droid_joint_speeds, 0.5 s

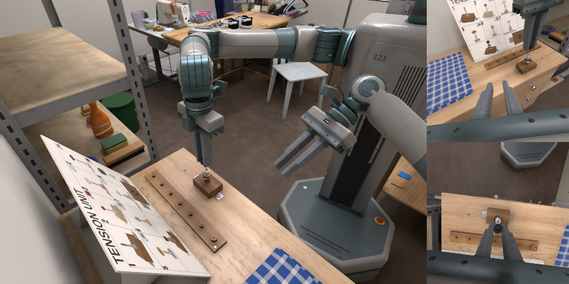R joints 97 50 -88 92 -85 97 -125, 642 -349 124, 0 0 -100, 22 97 0, 20. L joints 73 7 -71 123 -146 97 66, 571 -146 145, 65 -41 -64, -53 -85 0, 24. Torso joints 635. Base. Camera 1024 -2 600, -60 -49 -63, -60 80 -4

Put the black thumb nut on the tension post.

[-0.02, 0.02, -0.02, 0.04, -0.01, -0.04, 0.02, 0.91, 0.00, 0.00, 0.00, 0.00, 0.00, 0.00, 0.00, 0.81, 0.000, 0.000, 0.000, 0.000]
